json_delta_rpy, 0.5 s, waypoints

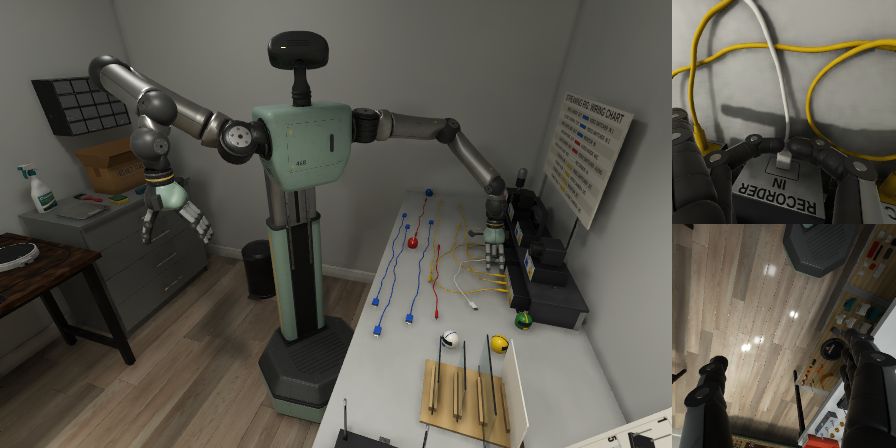R 269 -468 367, 0 0 -100, 42 91 0, 126, tips 0 -75 145, 23 74 147, 0 74 147, -23 74 147. L 462 610 11, 20 -9 -98, -64 74 -20, 3, tips 0 13 128, 23 -101 131, 0 -7 128, -23 -101 131. Base. Camera 1082 -473 764, -77 44 -46, 51 86 -2

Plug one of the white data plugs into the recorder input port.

{"right": {"position": {"x": -0.1, "y": -0.3, "z": -0.1}, "middle": {"middle_x": 0.0, "middle_y": -0.1, "middle_z": 0.0}, "ring": {"ring_x": 0.0, "ring_y": -0.1, "ring_z": 0.0}}, "left": {"position": {"x": 3.2, "y": 2.0, "z": 0.3}, "grip": 0.00, "thumb": {"thumb_x": 0.0, "thumb_y": -2.1, "thumb_z": -0.4}, "index": {"index_x": 0.0, "index_y": 11.1, "index_z": 8.3}, "middle": {"middle_x": 0.0, "middle_y": 1.4, "middle_z": 1.2}, "ring": {"ring_x": 0.0, "ring_y": 12.0, "ring_z": 9.3}}, "base": {"forward": 0.1, "left": 0.2, "turn_left": 0.0}}
